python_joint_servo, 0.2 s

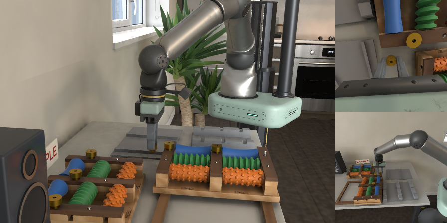R joints -25 55 -32 73 30 60 49, 676 72 68, 1 0 -100, 87 49 1, 24. Torso joints 477. Base. Camera 1411 676 409, -77 -58 -26, -61 80 2
arm.servo_j([-0.429, 0.956, -0.564, 1.277, 0.529, 1.044, 0.854])
arm.gripper.move(0.024)
torso.move(0.477)
base.move(0.000, 0.000, 0.000)

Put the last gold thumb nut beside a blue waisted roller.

arm.servo_j([-0.463, 0.892, -0.588, 1.267, 0.502, 1.116, 0.786])
arm.gripper.move(0.000)
